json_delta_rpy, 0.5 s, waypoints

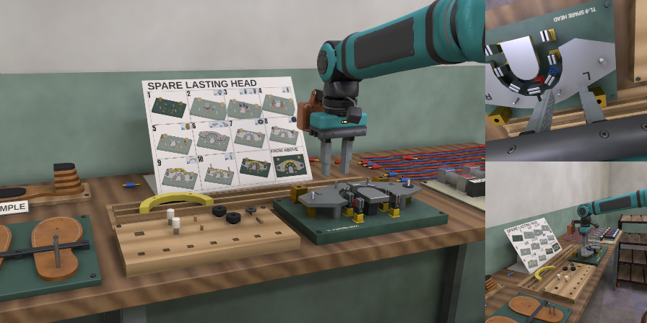R 382 -580 88, 0 -1 -100, 82 58 -1, 36. Base. Camera 348 403 379, 23 -93 -28, -97 -24 2

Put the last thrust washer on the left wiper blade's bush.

{"arm": {"position": {"x": 155.6, "y": 82.3, "z": -13.2}, "rotation": {"roll": 0.2, "pitch": -0.4, "yaw": 0.0}}}
